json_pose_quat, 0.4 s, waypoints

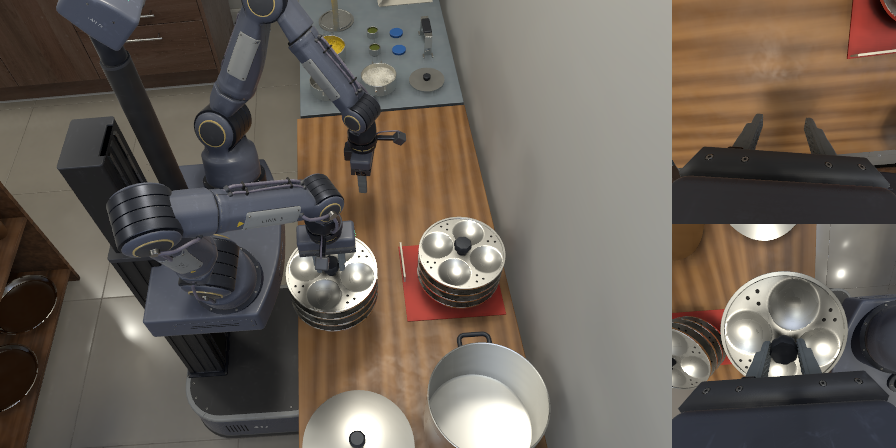R 302 -191 229, 0 0 -100, -100 -2 0, 36. L 392 126 122, 0 0 -100, -20 -98 0, 60. Base. Camera 366 -841 1276, -4 58 -81, 100 -4 -7
{"right": {"position": [0.302, -0.191, 0.229], "rotation": [0.001, 0.712, -0.702, 0.002], "gripper": 0.036}, "left": {"position": [0.392, 0.126, 0.122], "rotation": [0.001, 0.995, -0.099, 0.000], "gripper": 0.060}, "base": [0.000, 0.000, 0.000]}

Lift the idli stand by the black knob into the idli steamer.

{"right": {"position": [0.302, -0.189, 0.232], "rotation": [0.001, 0.713, -0.702, 0.002], "gripper": 0.000}, "left": {"position": [0.392, 0.126, 0.121]}, "base": [0.000, -0.012, 0.000]}
